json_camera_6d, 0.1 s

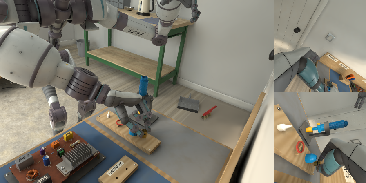R 21 127 639, 50 86 -8, 78 -41 47, 2, tips 21 41 153, 24 74 155, 9 55 85. L 176 -348 800, -45 73 -52, -88 -46 12, 119, tips 21 14 152, 30 -130 154, 6 -130 154. Camera 488, 8 -86 -50
{"right": {"position": [0.021, 0.127, 0.639], "rotation": [-0.379, 0.296, 0.877, 0.781, -0.406, 0.474], "gripper": 0.002, "thumb": [0.021, 0.041, 0.153], "index": [0.024, 0.074, 0.155], "middle": [0.009, 0.055, 0.085]}, "left": {"position": [0.176, -0.348, 0.800], "rotation": [0.155, -0.507, -0.848, -0.878, -0.464, 0.117], "gripper": 0.119, "thumb": [0.021, 0.014, 0.152], "index": [0.030, -0.130, 0.154], "middle": [0.006, -0.130, 0.154]}}

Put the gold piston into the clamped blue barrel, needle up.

{"right": {"position": [0.023, 0.090, 0.628], "rotation": [-0.391, 0.297, 0.871, 0.771, -0.412, 0.486], "gripper": 0.000, "thumb": [0.023, 0.056, 0.148], "index": [0.026, 0.060, 0.150], "middle": [0.009, 0.055, 0.081]}, "left": {"position": [0.176, -0.349, 0.801], "rotation": [0.154, -0.507, -0.848, -0.879, -0.463, 0.117], "gripper": 0.119, "thumb": [0.021, 0.014, 0.152], "index": [0.030, -0.130, 0.154], "middle": [0.006, -0.130, 0.154]}}
